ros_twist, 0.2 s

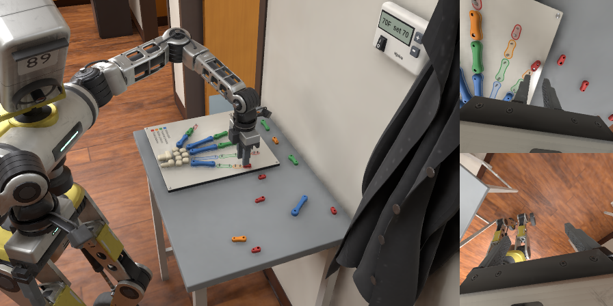R 265 -305 295, 0 0 -100, 0 -100 0, 110. L 447 342 60, 0 0 -100, 63 -78 0, 25. Base. Camera 644 -665 910, -18 76 -63, 97 24 1

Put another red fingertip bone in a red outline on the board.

right_twist: {linear: {x: 0.000, y: 0.000, z: 0.000}, angular: {x: 0.00, y: 0.00, z: 0.00}}
right_gripper: {position: 0.110}
left_twist: {linear: {x: 0.162, y: -0.226, z: 0.001}, angular: {x: 0.02, y: 0.01, z: 0.16}}
left_gripper: {position: 0.025}
cmd_vel: {linear: {x: 0.000, y: 0.000}, angular: {z: 0.00}}
